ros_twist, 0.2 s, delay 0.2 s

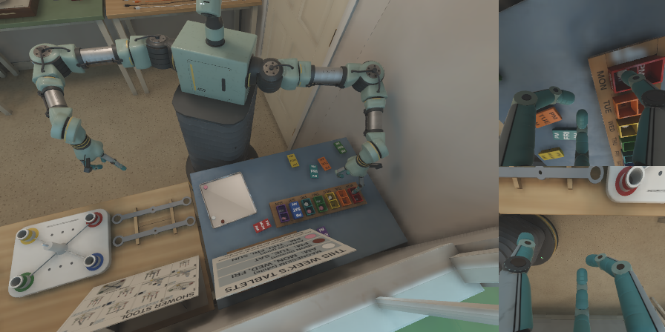R 443 -365 99, 0 0 -100, 1 -100 0, 62, tips 0 -85 146, 13 8 147, -14 8 147. L 213 654 45, 0 0 -100, 74 67 0, 60, tips 0 73 147, 18 -10 133, -18 -10 133. Base. Camera 759 252 959, -47 -4 -88, -22 97 7

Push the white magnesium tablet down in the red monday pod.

right_twist: {linear: {x: 0.000, y: 0.000, z: 0.000}, angular: {x: 0.00, y: 0.00, z: 0.00}}
right_gripper: {position: 0.061}
right_thumb: {thumb_x: 0.000, thumb_y: 0.000, thumb_z: 0.000}
right_index: {index_x: 0.000, index_y: 0.000, index_z: 0.000}
right_middle: {middle_x: 0.000, middle_y: 0.000, middle_z: 0.000}
left_twist: {linear: {x: 0.009, y: -0.012, z: -0.002}, angular: {x: 0.00, y: 0.00, z: 0.00}}
left_gripper: {position: 0.060}
left_thumb: {thumb_x: 0.000, thumb_y: 0.000, thumb_z: 0.000}
left_index: {index_x: 0.000, index_y: 0.000, index_z: 0.000}
left_middle: {middle_x: 0.000, middle_y: 0.000, middle_z: 0.000}
cmd_vel: {linear: {x: 0.000, y: 0.000}, angular: {z: 0.00}}
